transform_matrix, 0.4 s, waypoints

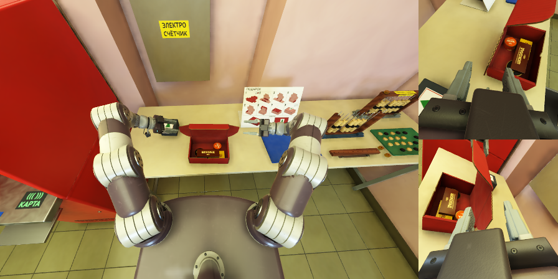R 537 -208 244, 23 95 -21, 78 -5 63, 53. L 564 208 216, 28 -79 -55, -96 -27 -11, 55. Base. Head 0 54. Camera 17 0 853, 58 0 -81, 0 -100 0
right matrix: -0.583 0.778 0.234 0.537 0.312 -0.051 0.949 -0.208 0.750 0.626 -0.213 0.244; gripper: 0.053
left matrix: 0.056 -0.957 0.285 0.564 -0.555 -0.267 -0.788 0.208 0.830 -0.114 -0.546 0.216; gripper: 0.055
base: 0.000 0.000 0.000
head: 0.001 0.949

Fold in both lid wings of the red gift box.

right matrix: -0.048 0.950 0.308 0.553 0.531 -0.236 0.814 -0.214 0.846 0.203 -0.493 0.220; gripper: 0.054
left matrix: 0.052 -0.957 0.286 0.564 -0.552 -0.266 -0.790 0.208 0.832 -0.117 -0.542 0.216
head: -0.008 0.939
